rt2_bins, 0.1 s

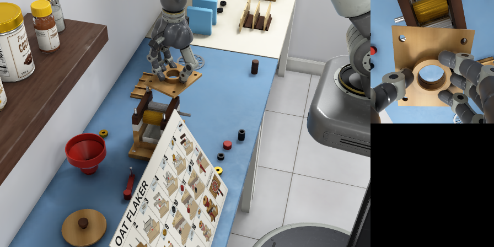R 577 -1 217, 2 3 -100, 97 -25 2, 50, tips 0 -38 176, 30 17 179, 0 35 178, -30 20 178. Base. Camera 89 1090 1098, 28 -68 -67, -93 -38 -1

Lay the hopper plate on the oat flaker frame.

0 133 144 126 126 127 146 196 128 128 128 128 128 128 128 128 128 128 128 128 128 128 128
